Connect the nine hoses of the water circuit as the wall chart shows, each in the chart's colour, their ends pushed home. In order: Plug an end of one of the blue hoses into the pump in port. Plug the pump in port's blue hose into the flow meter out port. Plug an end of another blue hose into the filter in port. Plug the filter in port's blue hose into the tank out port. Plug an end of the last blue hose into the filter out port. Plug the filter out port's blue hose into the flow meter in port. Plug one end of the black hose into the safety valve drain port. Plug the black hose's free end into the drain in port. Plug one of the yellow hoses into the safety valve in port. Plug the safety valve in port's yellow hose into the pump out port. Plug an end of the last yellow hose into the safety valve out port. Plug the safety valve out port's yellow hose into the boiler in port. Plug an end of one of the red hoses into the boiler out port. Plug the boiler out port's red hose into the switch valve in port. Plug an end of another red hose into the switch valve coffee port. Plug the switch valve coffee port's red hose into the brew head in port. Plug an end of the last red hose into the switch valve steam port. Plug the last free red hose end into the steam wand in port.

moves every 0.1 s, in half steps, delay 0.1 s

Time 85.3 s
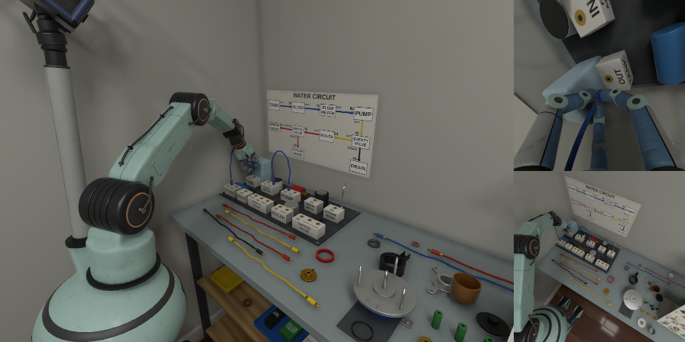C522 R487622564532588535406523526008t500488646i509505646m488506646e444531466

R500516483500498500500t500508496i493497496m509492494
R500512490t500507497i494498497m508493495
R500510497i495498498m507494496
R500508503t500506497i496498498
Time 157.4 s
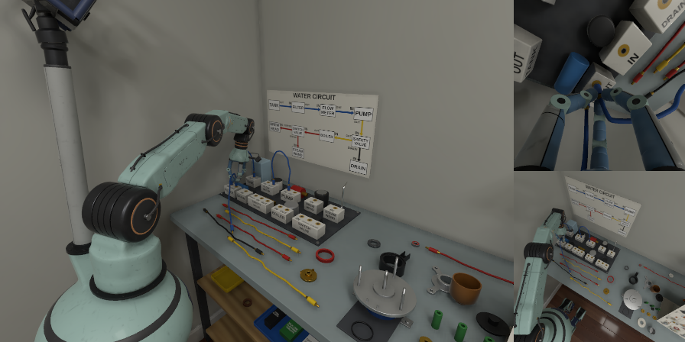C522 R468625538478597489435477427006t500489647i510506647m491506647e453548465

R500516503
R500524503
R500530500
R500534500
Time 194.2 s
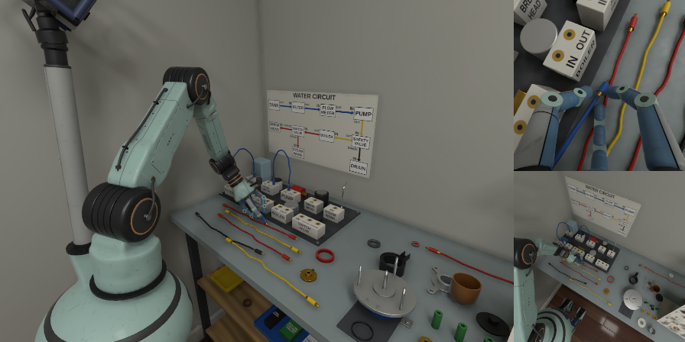C522 R495638479553582480428531438024t500480647i517510646m483510647e449512447

hold
hold
R500500500t500505500i496497500m505497500
hold
Rt500505500
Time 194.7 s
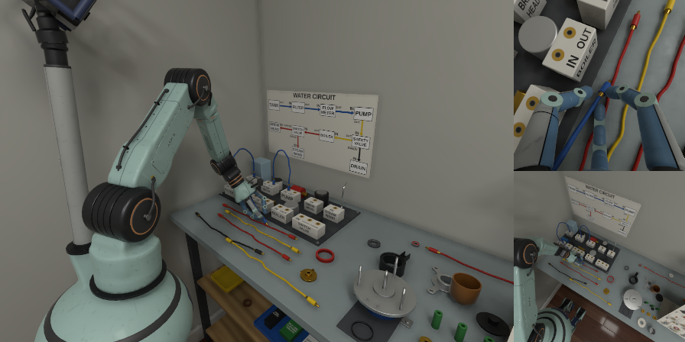C522 R495639479553582481428531438023t500481647i516510646m483510647e450513447

Rt500505500i496498500m505497500
Rt500505500i496498500m505497500
Rt500505500i496498500m505497500
Rt500505500i496497500m505497500
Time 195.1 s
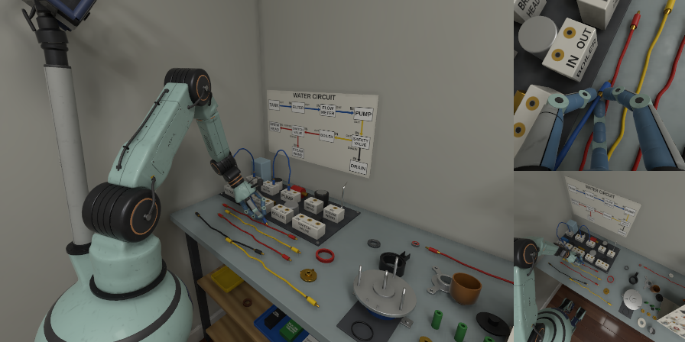C522 R495639479553582481428531438010t500488647i512507647m489507647e450513447

Rt500506499i500500499m506496499
Rt500507499i501500500m507496499
Rt500508499m503498499
Rt500508496i493496497m509494495
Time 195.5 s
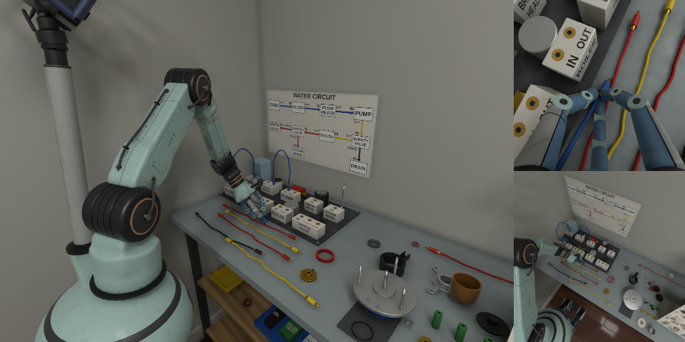C522 R495639479553582481428531438006t500489648i510506646m491506649e450513447

Rt500511494i488494495m514491492
Ri489494495m513490492
Rt500510495i491495496m512492493
hold
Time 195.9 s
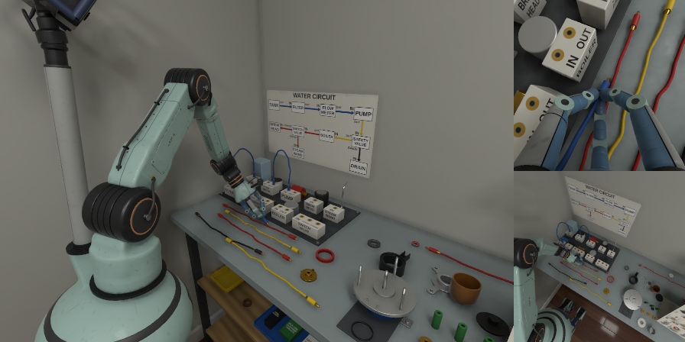C522 R495639479553582480428531438005t500490649i509504647m491506649e450513447

hold
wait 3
Rt500509495i493497496m510493494
Rt500503497i498500498m504496496
Rt500496498i503503500m497500498
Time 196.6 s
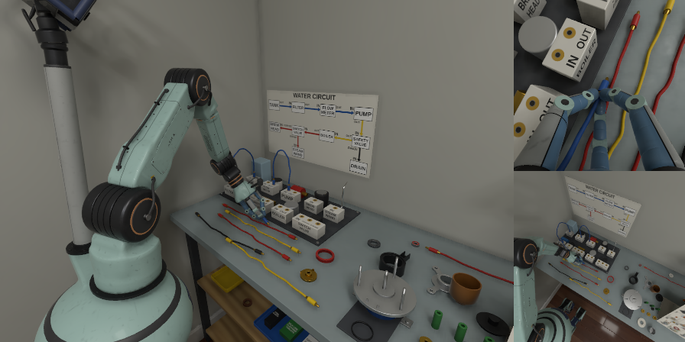C522 R495639479553582480428531438004t500490648i509504647m491506649e450513447

Rt500494498i505504500m495502498
Rt500494499i506504501m494502499
Ri504502501
Rm498501500
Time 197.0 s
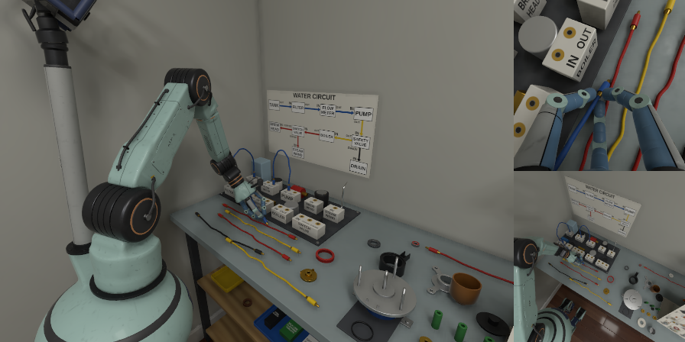C522 R495639479553582480428531438013t500485646i513507646m488507646e450513447

hold
hold
R498498503t500501500
R496496505t500505500i495497499m504498500
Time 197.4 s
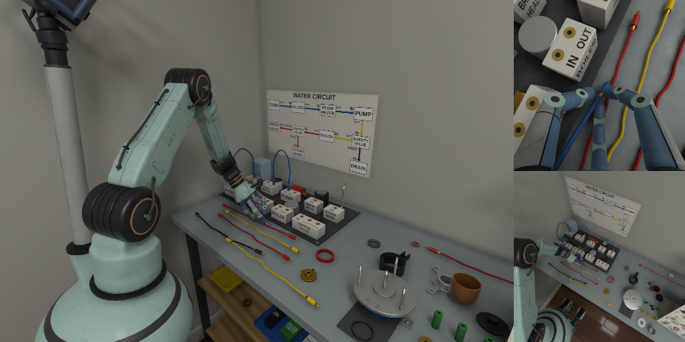C522 R495639479553582481428531438017t500483646i514508647m486508646e450513447

hold
Rt500505500i495497499m504498500
Rt500505500i496498500m504498500
Rt500505500i496498500m504498500
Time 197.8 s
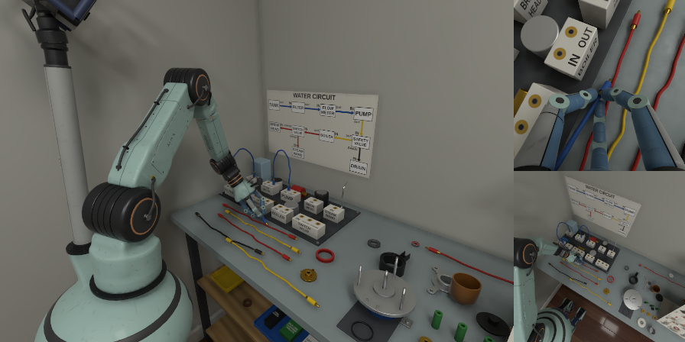C522 R495639480553582481428531438008t500489647i510505646m489506647e450513447

Rt500505500i496498500m504497500
Rt500506500i495497500m505496500
Rt500507499i499499499m506496499
Rt500508496i492495496m509494495
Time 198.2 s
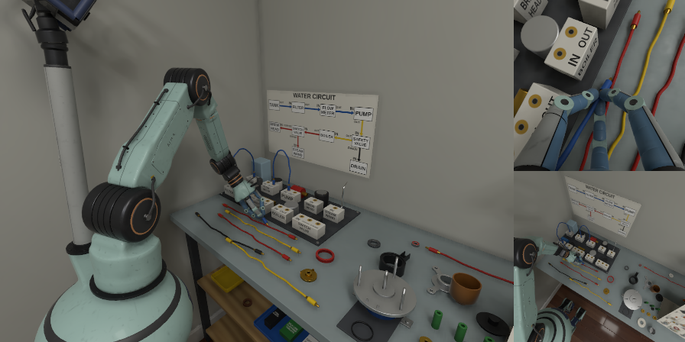C522 R495639480553582481428531438005t500490649i508505648m490506649e450513447

Rt500511494i489494494m512492493
Rt500512494i489494494m513492492
Rt500511495i490495495m512492494
hold
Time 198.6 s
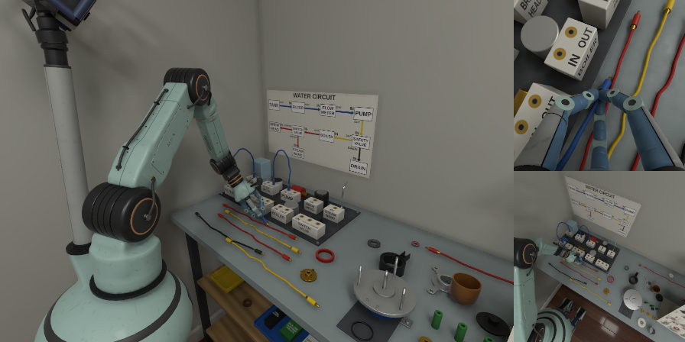C522 R495639480553582480428531438003t500491649i507504647m491506648e450513447

hold
R499492502504502501500
R498482503508504503500
R495468506511508506500
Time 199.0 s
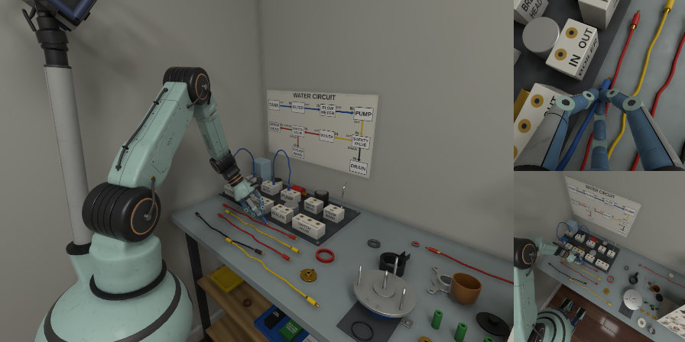C522 R495638480553583482427532439003t500491649i506503647m491506649e450512447

R494456511517514508500m512492493
R496444522523520510500t500512494i489494494m513491492
R499436534529526512500t500513493i488493493m515491491
R502436547533528516500t500514493i487493492m516490491
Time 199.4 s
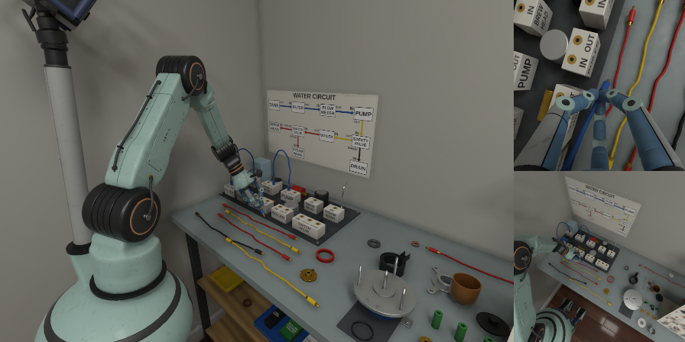C522 R493627484545588488419535453002t500491649i506503647m491506649e449505440

R505438555536530518500t500515492i486492491m517490490
R511450564535528517500t500516492i485492490m518489489
R516464574532524515500t500516491i484491489m519488488
R520476579529522512500t500517491i483491489m520488487
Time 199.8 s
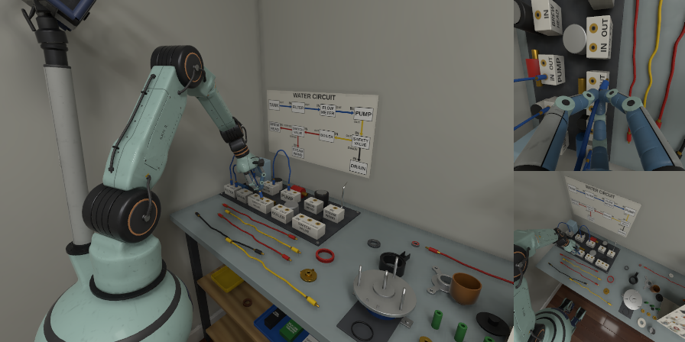C522 R495615497533594504408533481002t500491649i506503647m491506649e449500433

R520482572524520511500t500518490i482490488m521487486
R517488554518514509500t500517491i483491489m520487487
R512492537513508505500
R504498518
